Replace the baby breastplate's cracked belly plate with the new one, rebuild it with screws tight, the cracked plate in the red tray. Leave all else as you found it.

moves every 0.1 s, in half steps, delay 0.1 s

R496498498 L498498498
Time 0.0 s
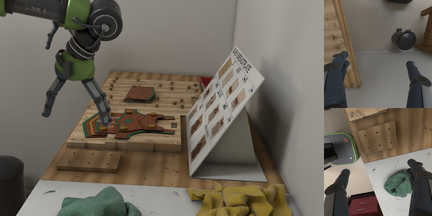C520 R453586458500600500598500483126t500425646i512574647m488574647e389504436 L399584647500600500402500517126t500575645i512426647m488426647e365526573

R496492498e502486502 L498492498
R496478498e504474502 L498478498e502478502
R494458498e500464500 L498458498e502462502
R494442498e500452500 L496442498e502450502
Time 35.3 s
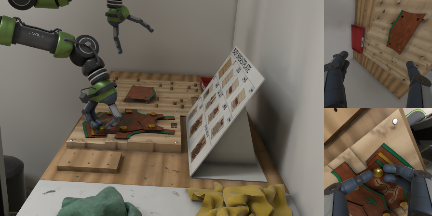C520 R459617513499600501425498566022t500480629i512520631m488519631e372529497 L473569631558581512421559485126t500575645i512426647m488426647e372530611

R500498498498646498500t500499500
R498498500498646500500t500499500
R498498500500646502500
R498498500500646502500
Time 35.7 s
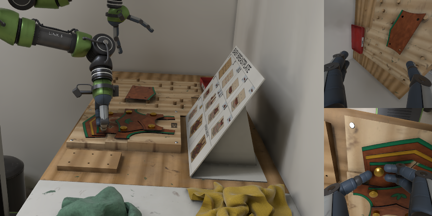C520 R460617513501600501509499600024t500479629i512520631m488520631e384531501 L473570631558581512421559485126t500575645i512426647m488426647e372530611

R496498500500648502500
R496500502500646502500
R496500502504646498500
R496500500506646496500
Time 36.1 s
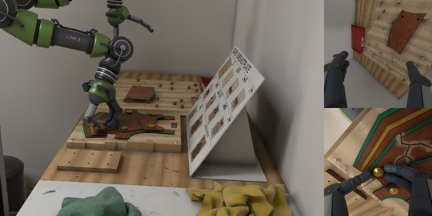C520 R459617514502600501581498559024t500479629i512520631m488520631e393531504 L473570631558581512421559485126t500575645i512426647m488426647e372530611

R496498500504646496500
R498498500502646502500
R498498500502646506500
R500500500502646508500
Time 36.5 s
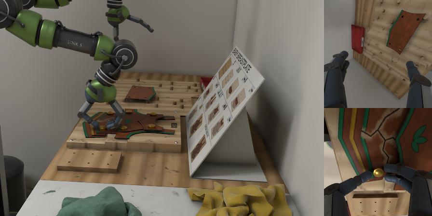C520 R459617514502600500598498479024t500479629i512520631m488520631e394531504 L473569631558581512421559485126t500575645i512426647m488426647e372530611

R500500500502646506500
R498498502502646504500
R498498502500646500500
R498498502500646500500
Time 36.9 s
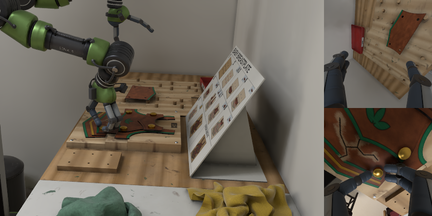C520 R460617514500600500558499419024t500479629i512520631m488520631e389531503 L473570631558581512421559485126t500575645i512426647m488426647e372530611

R498498500500646500500
R498500500502646500500
R498500500500646498500
R500500500500644498500
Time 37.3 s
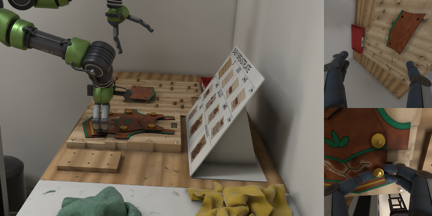C520 R460617514499600499478499403024t500479629i512520631m488520631e376530505 L473570631558581512421559485126t500575645i512426647m488426647e372530611

R498502498500634498500
R498504498500622498500
R498506498500602496500
R500504500500566496500
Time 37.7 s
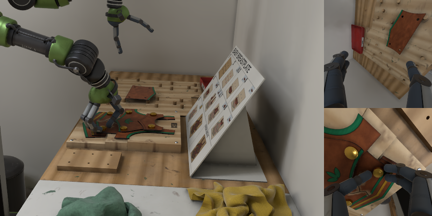C520 R459618514499600500415499447024t500479629i512520631m488520631e367528503 L473569631558581512421559485126t500575645i512426647m488426647e372530611

hold
R500500502500510498500
hold
hold
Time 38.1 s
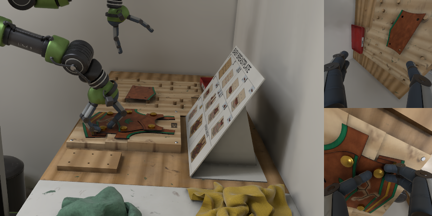C520 R460618514500600500411500455024t500479629i512520631m488520631e365528502 L473569631558581512421559485126t500575645i512426647m488426647e372530611

hold
Rt500501501i500498500m500498500
R498500498t500505500i500495500m500495500
R498502498500498500500t500503500i500498500m500497500
R498502498500496500500t500505497i500496498m500496498
R498500500500494500500t500510494i500492496m500492496
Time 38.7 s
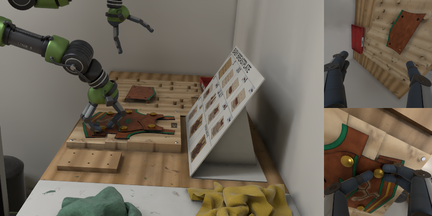C520 R460618514500600500411500454018t500482629i512517631m488517631e365528502 L473570631558581512421559485126t500575645i512426647m488426647e372530611

R498500500500490500500t500513492i500490495m500490495
R498498500500476500500i500491496m500491496
R498498500500454500500t500510495i500492497
R498498500500420500500t500508496i500493497m500493497
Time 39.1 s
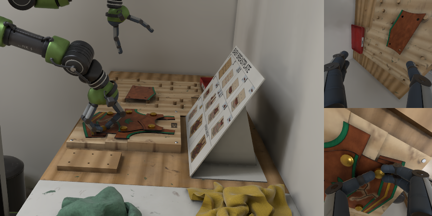C520 R460619514500600500417500443011t500486627i512514629m488514629e366528503 L473570631558581512421559485126t500575645i512426647m488426647e372530611

R498498500500388500500t500507497i500494498
R498498502500366500500t500506497i500495498m500495498
R498496502502356500500
R498498500502354500500t500505498i500496498m500496498
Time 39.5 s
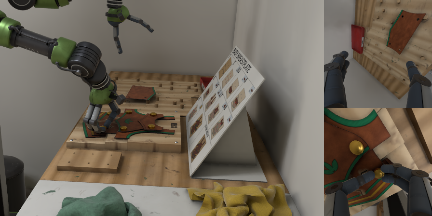C520 R459619514500600499462499407012t500485627i512514630m488514630e375530505 L473570631558581512421559485126t500575645i512426647m488426647e372530611

R498498498502354502500
R498498498500354502500t500504499i500497499
R496498498500354502500m500497499
R498498498500354502500
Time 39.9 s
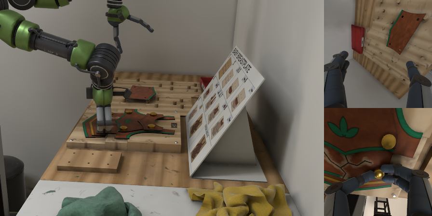C520 R459618514501600500544499410012t500485628i512514630m488514630e388531504 L473570631558581512421559485126t500575645i512426647m488426647e372530611

R498498498498354502500t500504498
R498498498498354500500
R498498498498354498500t500503499i500498499m500498499
R498498498498354500500
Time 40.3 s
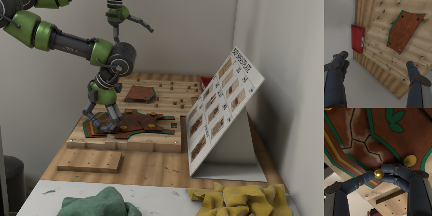C520 R459618514502600501598498483013t500485628i512515630m488515630e395531504 L473570631558581512421559485126t500575645i512426647m488426647e372530611

R500498498498354502500
R500498498496356502500
R500498498498356502500
R500498498498356500500
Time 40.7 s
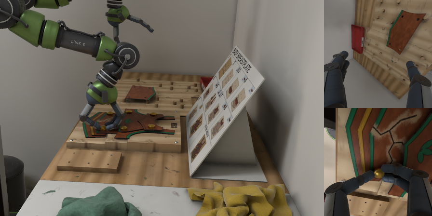C520 R459618513501600501579499561013t500484629i512515630m488515630e395531504 L473570631558581512421559485126t500575645i512426647m488426647e372530611

R500498498498354500500m500498499
R498498498498354500500
R500498500498354500500
R500498500500356500500
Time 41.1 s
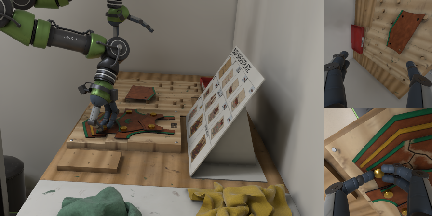C520 R460618513500600501517499598013t500484629i512515630m488515630e386531502 L473570631558581512421559485126t500575645i512426647m488426647e372530611

R500498500500356500500
R498498500500356500500
R498498500500356498500
R498500500500366498500
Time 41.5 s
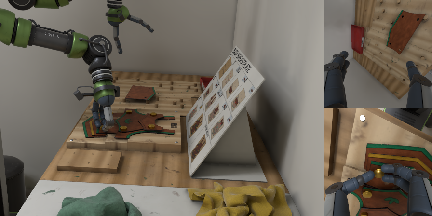C520 R460618513498600500439499579013t500484629i512515630m488515630e374530497 L473570631558581512421559485126t500575645i512426647m488426647e372530611

R496500502502378498500
R498498502502402496500
R500496500502438496500
R500494498
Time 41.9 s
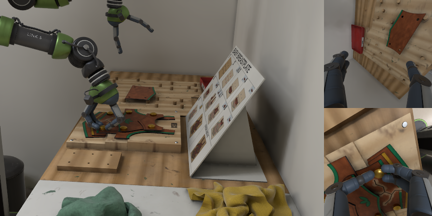C520 R460618514499600500403499523013t500484629i512515630m488515630e366528497 L473569631558581512421559485126t500575645i512426647m488426647e372530611

R500490500
R498490500500498500500
R498488500
R498488500
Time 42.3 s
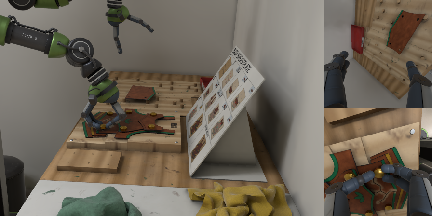C520 R460617514500600500401500516013t500484629i512515630m488515630e365528497 L473570631558581512421559485126t500575645i512426647m488426647e372530611

R498490500
R498492500
hold
hold
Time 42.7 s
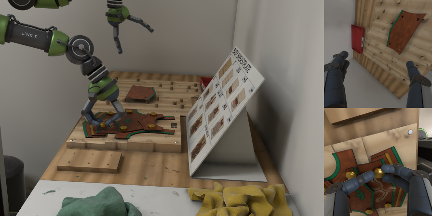C520 R460615514499600500401499516013t500484629i512515630m488515630e365527497 L473570631558581512421559485126t500575645i512426647m488426647e372530611

hold
R498496498
R498494498
R498488500500500498500
R498484500
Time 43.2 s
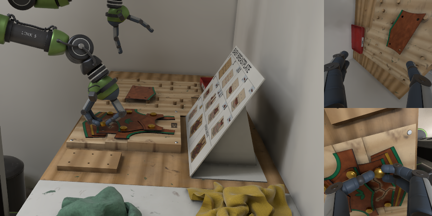C520 R460614513499600500401499516013t500484629i512515630m488515630e364527497 L473570631558581512421559485126t500575645i512426647m488426647e372530611

R500482496500502498500
R501480488500504500500
R506484466500512500500
R513486443500520500500
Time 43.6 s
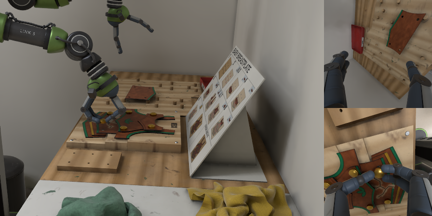C520 R460612512500600500402500518013t500484629i512515630m488515630e363527498 L473569631558581512421559485126t500575645i512426647m488426647e372530611

R519490415500530500500
R524494394500536500500
R525498380498542500500
R525500376498544500500
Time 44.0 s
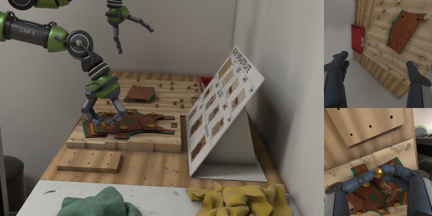C520 R464610496500600501407500536013t500484629i512515630m488515630e365528504 L473569631558581512421559485126t500575645i512426647m488426647e372530611

R527500374498544500500
R527500378498542500500
R524504388498538500500
R519510407498532500500
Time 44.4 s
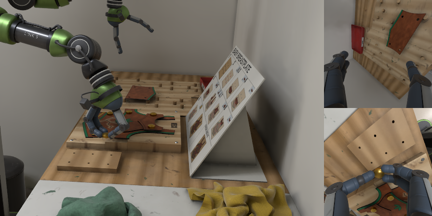C520 R468611478500600501417500556013t500484629i512515630m488515630e374530508 L473570631558581512421559485126t500575645i512426647m488426647e372530611

R512514435498524500500
R506518462
R501518482
R498518494
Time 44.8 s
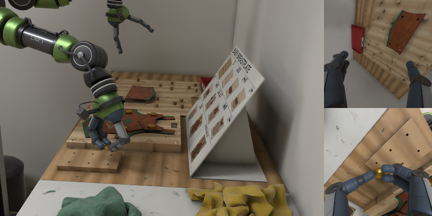C520 R470614467500600500425500566013t500484629i512515630m488515630e380531507 L473570631558581512421559485126t500575645i512426647m488426647e372530611

R498514498
R498510500
R500506500500502500500t500503498i500498499m500499500
hold
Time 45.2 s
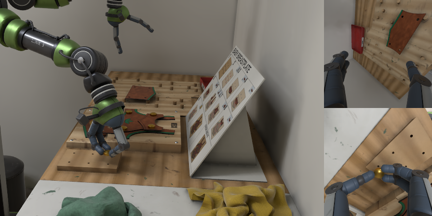C520 R470616467500600500425500566013t500484629i512515630m488515630e381531507 L473570631558581512421559485126t500575645i512426647m488426647e372530611

hold
hold
hold
Rt500503498m500497499
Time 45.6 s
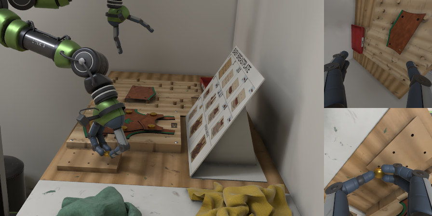C520 R470616467500600500426500567013t500485628i512515630m488515631e381531507 L473570631558581512421559485126t500575645i512426647m488426647e372530611

hold
R496498502
Ri500497499
Rt500504498
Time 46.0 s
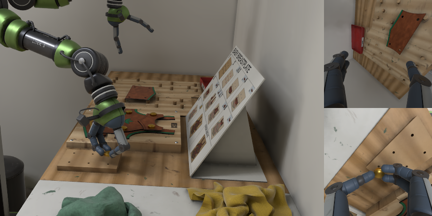C520 R470616467500600500426500567013t500485628i512515630m488515631e381531507 L473570631558581512421559485126t500575645i512426647m488426647e372530611

R498498500
Ri500497498
hold
hold
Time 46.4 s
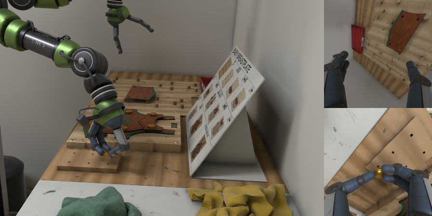C520 R470616467500600500426500567013t500485628i512515630m488515631e381531507 L473570631558581512421559485126t500575645i512426647m488426647e372530611

R498500500
R500504498
R500508496
R500510496
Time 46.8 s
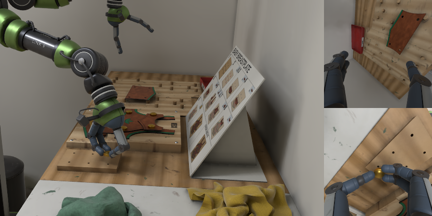C520 R470617467500600500426500567013t500485628i512515630m488515631e381531507 L473570631558581512421559485126t500575645i512426647m488426647e372530611

R498512496
R498512498
R498512500m500496498
R498512500
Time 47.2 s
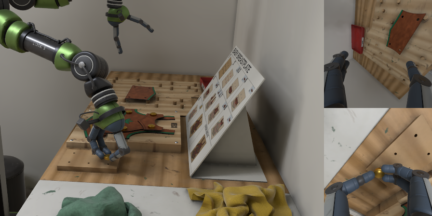C520 R470619466500600500426500567013t500485628i512515630m488515631e382531506 L473570631558581512421559485126t500575645i512426647m488426647e372530611

R498510500
R498508500
R498506500
R498504500
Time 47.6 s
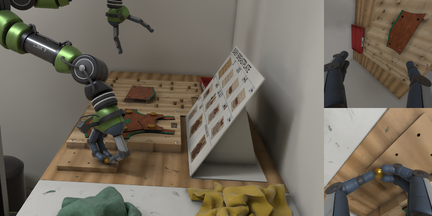C520 R470621466500600500426500567013t500485628i512515630m488515630e383531506 L473570631558581512421559485126t500575645i512426647m488426647e372530611

R498504500
R498504500
R498504500
hold
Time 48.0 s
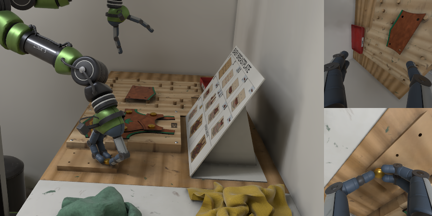C520 R470622466500600500426500567013t500485628i512515630m488515630e383531506 L473570631558581512421559485126t500575645i512426647m488426647e372530611

hold
hold
Rt500503499i500497499m500497499
Rt500501500i500499500m500499500
Rt500499500i500501500m500501500
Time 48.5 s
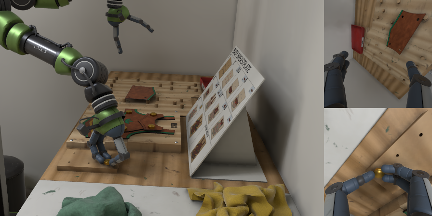C520 R470622466500600500426500567014t500484629i512515630m488515631e383531506 L473570631558581512421559485126t500575645i512426647m488426647e372530611

Rt500498500i500502500m500502500
Rt500497500i500504500m500504500
hold
hold
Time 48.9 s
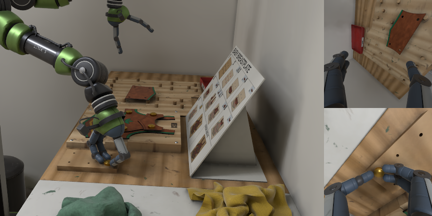C520 R470622466500600500426500567021t500481629i512519630m488519631e383531506 L473570631558581512421559485126t500575645i512426647m488426647e372530611

Rt500498500
Ri500501500
Rt500498501m500501500
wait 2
R498488500500526500500
R498474500500558500500
R498458500500594500500
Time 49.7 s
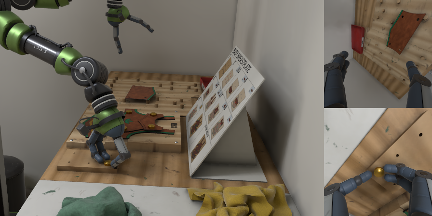C520 R470621467499600500430499572024t500479630i512520630m488520631e384531506 L473570631558581512421559485126t500575645i512426647m488426647e372530611

R500450502498616500500
R499448510498630500500
R498454528498636500500
R492468563500636500500
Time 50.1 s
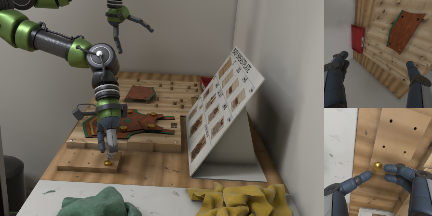C520 R470613467500600500488500599024t500479630i512520630m488520631e389531504 L473570631558581512421559485126t500575645i512426647m488426647e372530611

R486484597500636500500
R481494621500636502500
R480496633502636500500
R478498638509636489500
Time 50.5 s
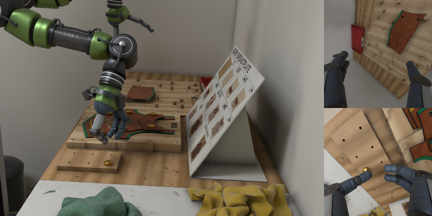C520 R469611483502600499562499579024t500479630i512520630m488520631e396531503 L473570631558581512421559485126t500575645i512426647m488426647e372530611

R476498638513636479500
R474500638513638481500
R476500638514638495500
R478500638513638511500
